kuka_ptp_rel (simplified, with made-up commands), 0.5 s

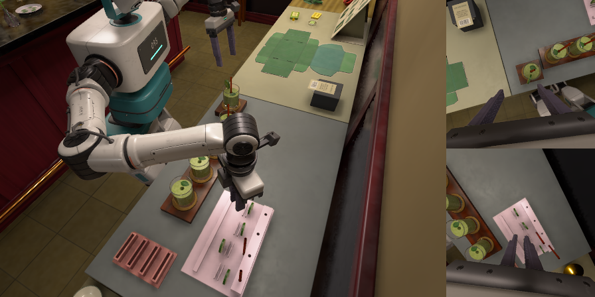R joints 105 57 -95 73 -84 99 -22, 517 -427 180, 0 1 -100, 61 -79 -1, 18. L joints 119 56 -92 130 108 -90 54, 354 186 223, 16 -6 -98, -35 -94 0, 92. Torso joints 321. Camera 563 -727 760, -16 62 -77, 97 22 -3

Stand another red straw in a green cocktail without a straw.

R: PTP_REL {A1 -3.56, A2 -5.37, A3 -0.26, A4 -21.87, A5 -2.03, A6 -2.22, A7 -18.22}
